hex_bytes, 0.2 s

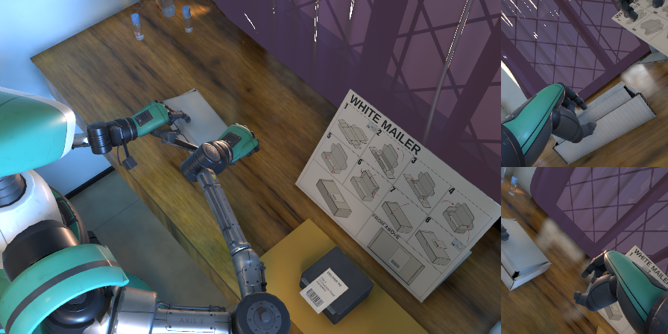R -29 1014 707, 14 96 22, 52 -27 81, 17, tips 15 24 124, 15 69 125, 6 44 74, -10 40 66, -22 39 60. L -186 1112 859, 54 76 35, -65 64 -41, 16, tips 15 -28 124, 15 -72 125, 7 -44 65, -10 -42 58, -22 -41 52. Base. Camera 1185, 0 84 55, 100 0 0

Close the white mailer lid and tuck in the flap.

800800800800800800D0E8008008008008008008008008008008008008008008007FB82380475F8087F8C508008008008027E780580080983B80080681380080180E800800800
